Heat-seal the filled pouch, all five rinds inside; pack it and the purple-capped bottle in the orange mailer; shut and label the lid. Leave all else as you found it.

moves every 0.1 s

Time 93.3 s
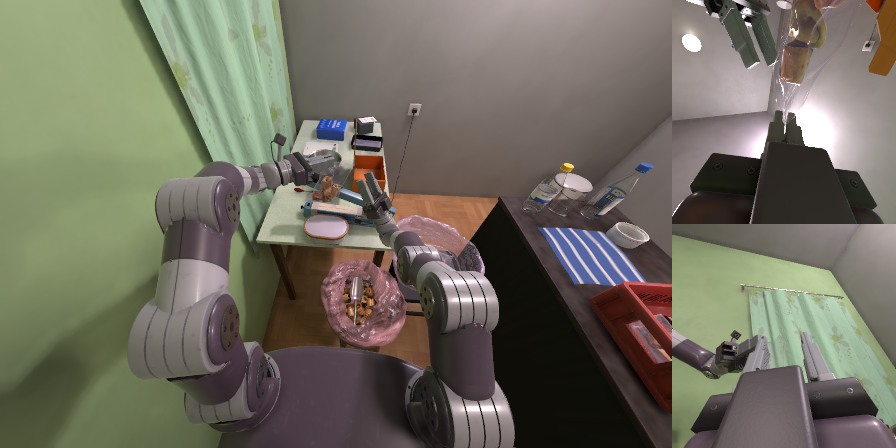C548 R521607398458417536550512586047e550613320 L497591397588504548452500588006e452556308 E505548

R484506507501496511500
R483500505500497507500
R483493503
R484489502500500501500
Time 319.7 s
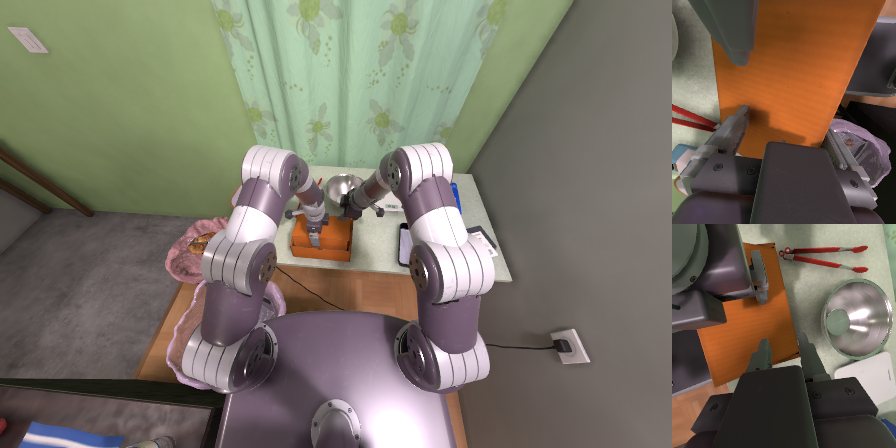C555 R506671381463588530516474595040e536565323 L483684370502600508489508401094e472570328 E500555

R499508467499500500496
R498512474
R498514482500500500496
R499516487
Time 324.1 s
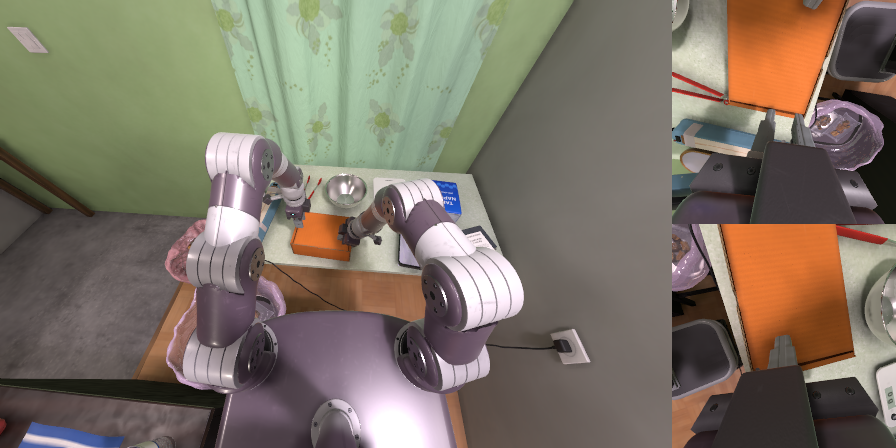C555 R505689365463588529516475596000e535578315 L467670372500600503489503401026e462561324 E500555

L500499499500500500496
hold
L500499499500500500496
hold
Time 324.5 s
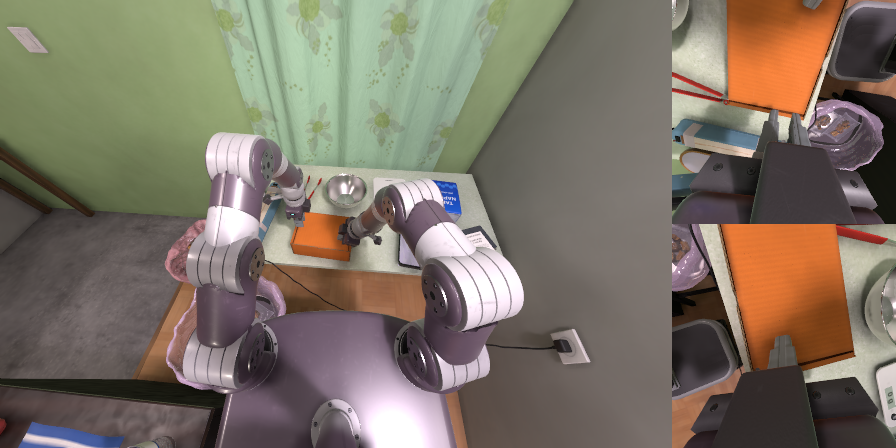C555 R505689365463588529516475596000e535578315 L467670372500600503489503401018e462561324 E500555

L500499499500500500496
hold
L500499500500500500496
hold
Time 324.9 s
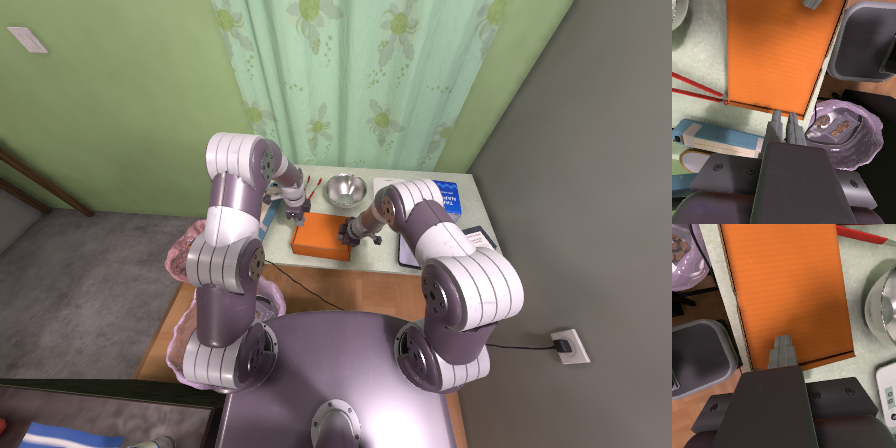C555 R505689365463588529516475596000e535578315 L467670372500600503489503401010e462561324 E500555

L500500499500500500497
hold
R500499499 L500499499501500500497
R506489500500502501500
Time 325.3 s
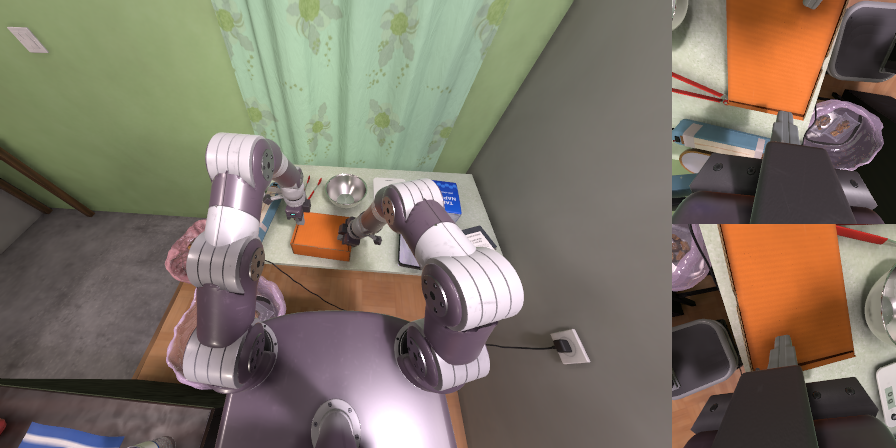C555 R505689365463588529516475596000e535578315 L467670372500600503489503401000e462561324 E500555

R514476500499504502507 L500499499500500500500
R517474499497509504500e512479493
R515483497496513506509
R512490497495516507500
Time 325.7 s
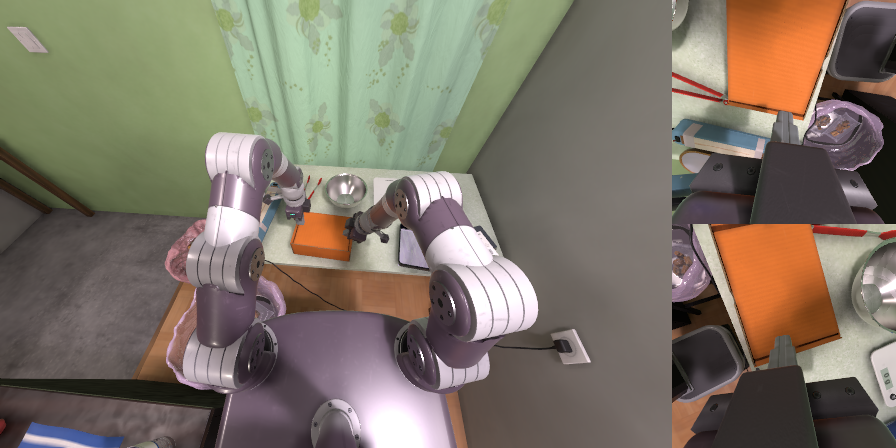C555 R510680365462587531529480594000e539571312 L467670372500600503489503401000e462561324 E500555

R512491497495517507512
R512491498495517507500
R512492497495517507503
R512491497496516507500
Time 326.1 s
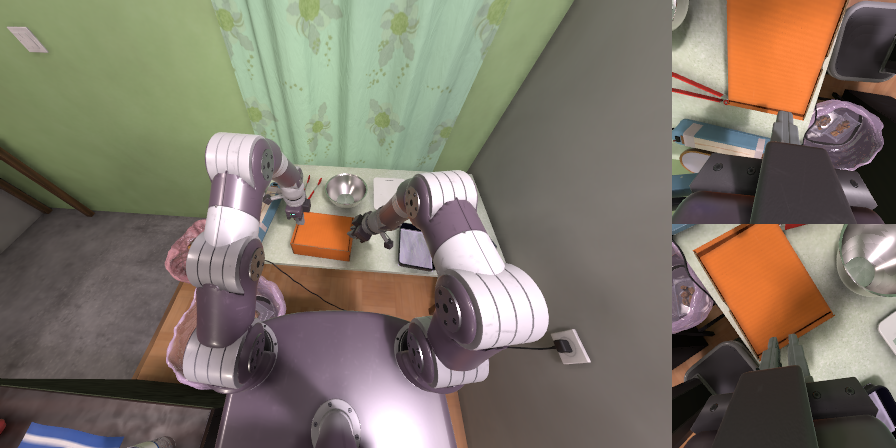C555 R516677365461585534553491584015e543568310 L467670372500600503489503401000e462561324 E500555

R512492496496516506504
R512491497495517507500
R512491497495517507503
R512491498495516507500
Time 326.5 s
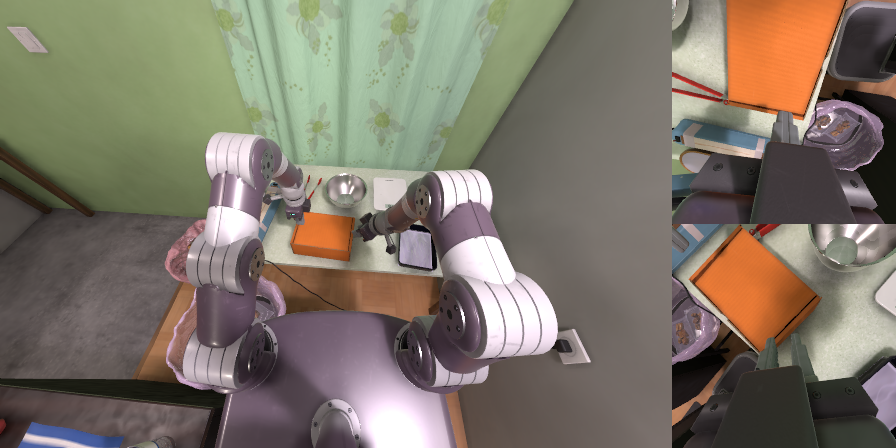C555 R521674364461584538572502569022e546565308 L467670372500600503489503401000e462561324 E500555

R512491497496516507504
R513492497496517507500
R512492497495517507503
R512491497495516507500
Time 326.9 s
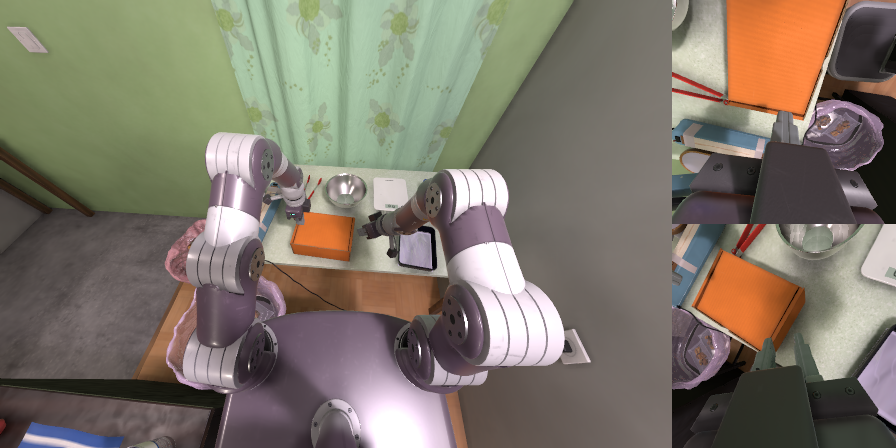C555 R526670363462583542586514550029e548562305 L467670372500600503489503401000e462561324 E500555

R512491497495516507504
R513491497495517507500
R512491497496517507503
R512491497496516507500
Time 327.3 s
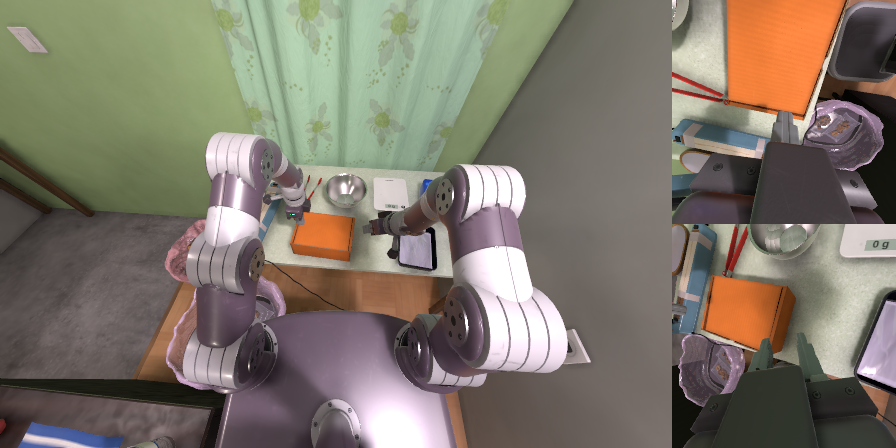C555 R531667362464582545593526527036e551558303 L467670372500600503489503401000e462561324 E500555

R512492497495516506500
R508495498497511504500
R503498499
hold
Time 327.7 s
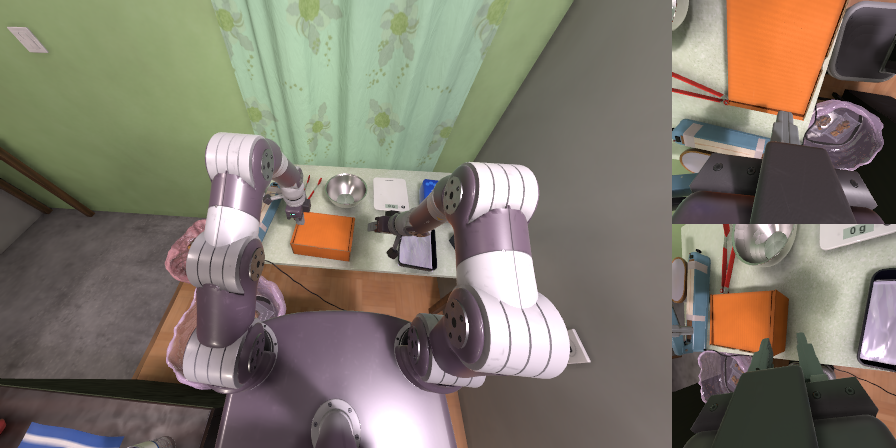C555 R534665362466582547594533510036e552557302 L467670372500600503489503401000e462561324 E500555

R500499499500500500500
hold
hold
B500495500
B500483500
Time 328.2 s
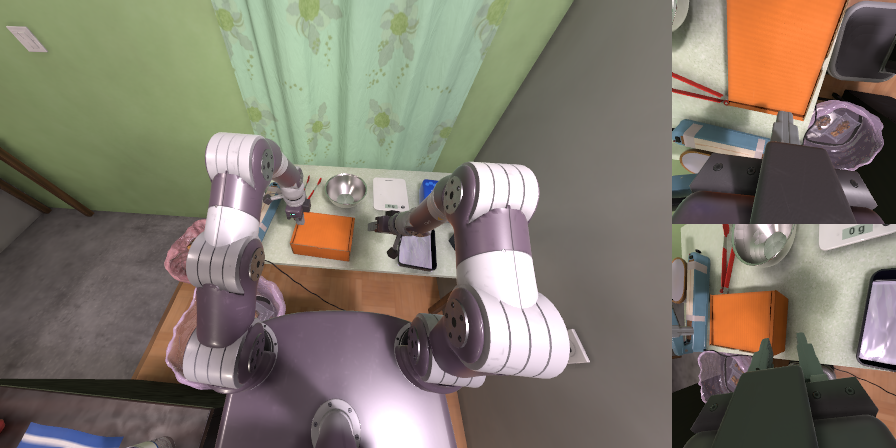C555 R535665362466582547594533510036e552557302 L468670372500600503489503401000e462561324 E500555

B500468500
B500456500
B500446500
B500439500
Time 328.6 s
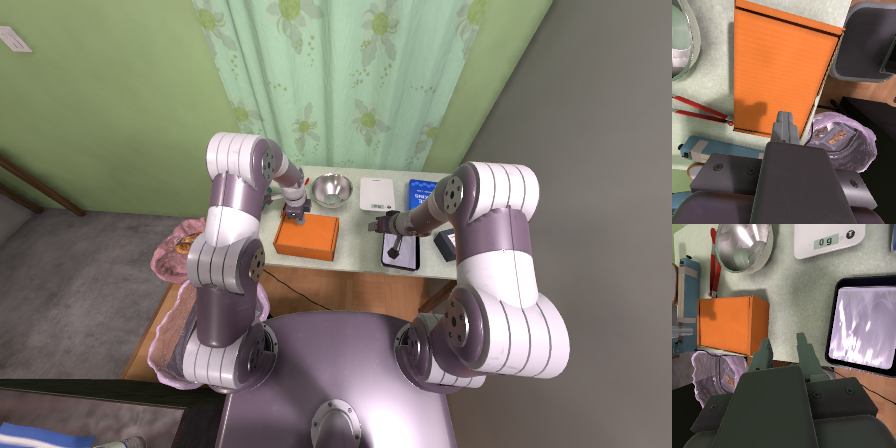C555 R535665362466582547594533510036e553557302 L468670372500600503489503401000e463561324 E500555

B500436500
B500437500
B500441500
B500450500
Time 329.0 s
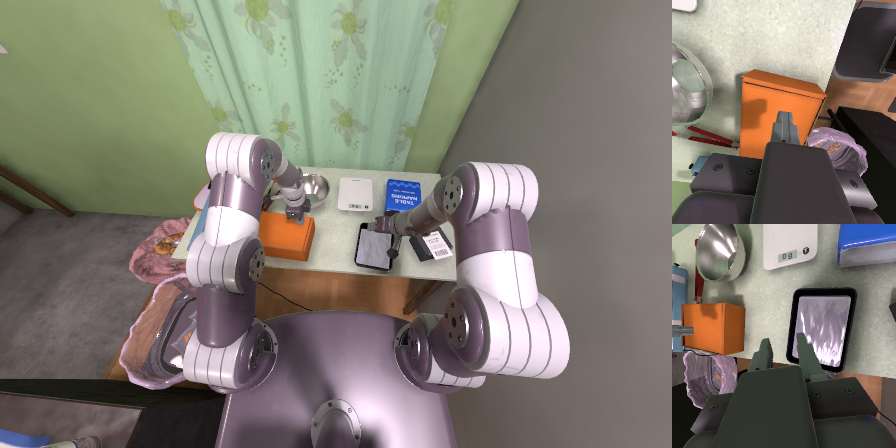C555 R534665362466582546594533510036e548557302 L467670372500600503489503401000e458561324 E500555

B500461500
B500474500
B500488500
hold
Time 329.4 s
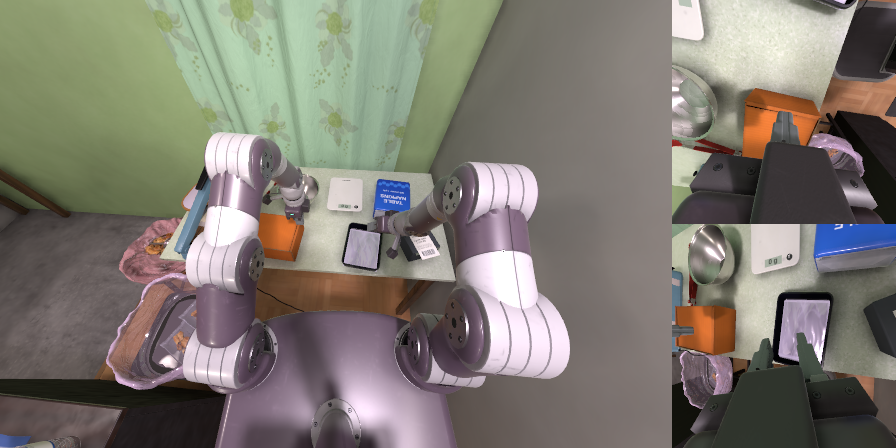C555 R533665362466582546594533510036e550556302 L466670372500600503489503401000e460561324 E500555

hold
hold
hold
hold
